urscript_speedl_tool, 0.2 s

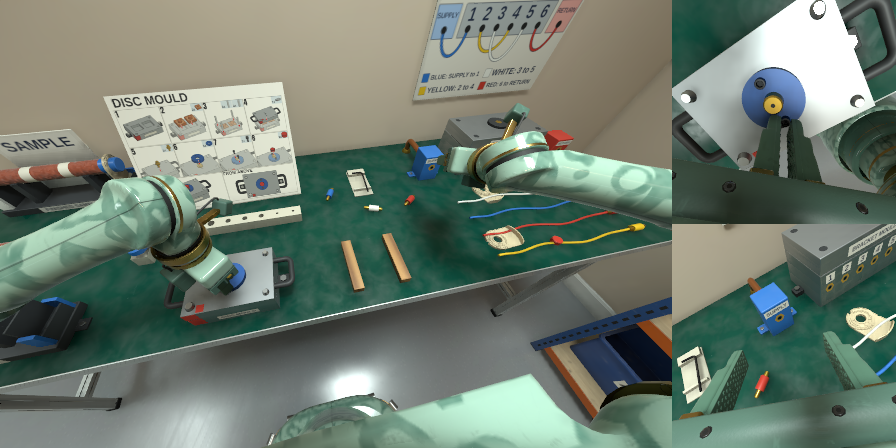R 289 315 438, 15 56 81, 98 2 -19, 77. L -214 401 176, 1 100 0, 85 -1 -53, 9. Base. Head -12 51. Camera 487, 0 78 63, 100 0 0

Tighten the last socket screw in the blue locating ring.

speedl(in_tool([0.000, 0.000, 0.000, 0.00, 0.00, 0.00]), a=5) # right
rq_move(76) # right
speedl(in_tool([0.001, -0.001, 0.000, 0.02, -0.01, -0.44]), a=5) # left
rq_move(200) # left
set_base([0.000, 0.000, 0.00])
set_head([0.00, 0.00])
